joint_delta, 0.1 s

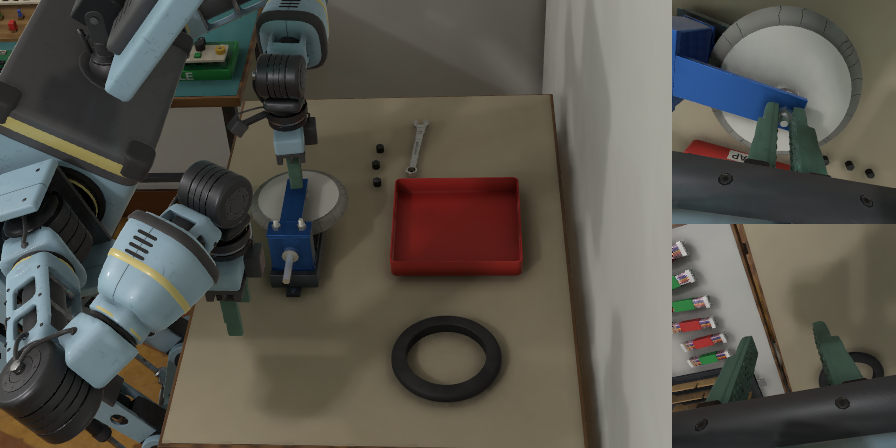R joints 140 75 -79 129 -67 109 -123, 357 -340 235, -1 0 -100, 0 100 0, 52. L joints 137 28 -97 125 -79 83 -77, 375 78 126, 0 0 -100, -13 99 0, 12. Torso joints 340. Base. Camera 678 -1379 1322, -12 74 -66, 99 9 -9

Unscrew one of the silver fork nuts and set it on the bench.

R498501499501499499499500 L511500486500507484791488 T501 B500500500
